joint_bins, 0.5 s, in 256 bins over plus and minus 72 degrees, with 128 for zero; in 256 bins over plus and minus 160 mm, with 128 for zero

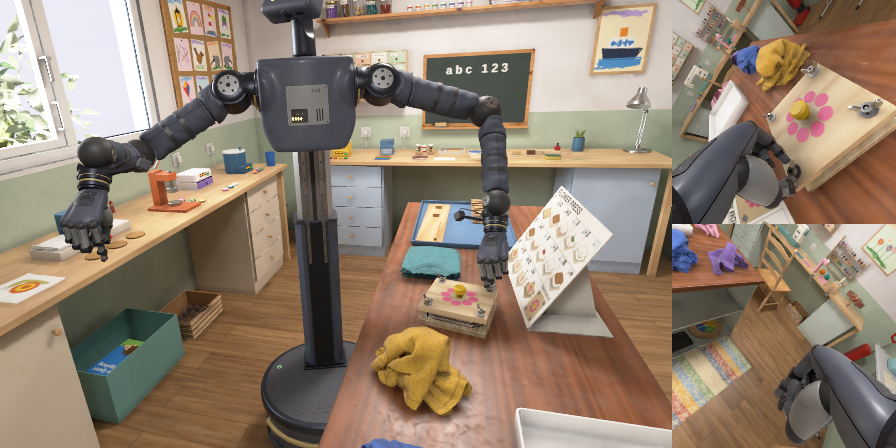R joints 27 57 -17 91 53 -67 11, 578 -445 294, 0 -1 -100, 100 0 0, 0, tips 21 44 80, 17 48 125, 6 43 74, -10 40 66, -22 39 60. L joints 23 75 -70 87 102 -8 -50, 425 459 76, 10 15 -98, -82 57 0, 9, tips 15 -30 124, 16 -64 125, 6 -44 74, -10 -40 66, -21 -39 60. Torso joints 884. Base. Camera 1413 5 629, -94 4 -34, 6 100 -5

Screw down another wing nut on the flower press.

128 128 128 128 128 128 128 0 128 128 128 128 128 128 128 128 128 128 128 128 128 128 128 100 125 162 135 33 118 231 25 128 128 128 128 128 128 128 128 128 128 128 128 128 128 128 128 128 128 128
